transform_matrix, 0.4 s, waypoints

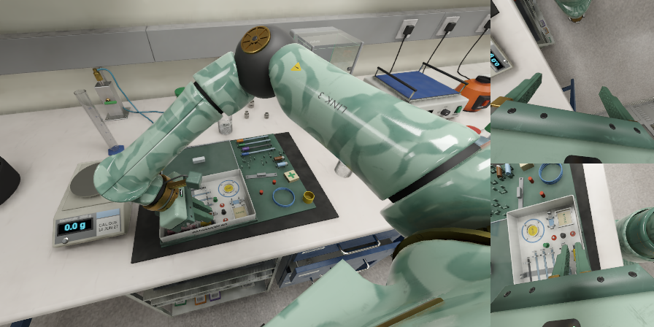R 408 -98 64, -15 -52 -84, -96 29 0, 12. L 342 382 237, 0 -1 -100, -57 82 0, 110. Base. Camera 149 -42 508, 57 -37 -73, -54 -84 0
right matrix: -0.243 -0.958 -0.154 0.408 -0.804 0.288 -0.520 -0.098 0.542 -0.002 -0.840 0.064; gripper: 0.012
left matrix: -0.820 -0.572 -0.002 0.342 -0.572 0.820 -0.006 0.382 0.005 -0.004 -1.000 0.237; gripper: 0.110
base: 0.000 0.000 0.000

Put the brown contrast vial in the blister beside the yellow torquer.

right matrix: -0.204 -0.952 -0.230 0.447 -0.828 0.293 -0.478 -0.230 0.522 0.093 -0.848 0.091; gripper: 0.019
left matrix: -0.820 -0.572 -0.002 0.342 -0.572 0.820 -0.005 0.382 0.005 -0.003 -1.000 0.237
base: 0.000 0.000 0.001
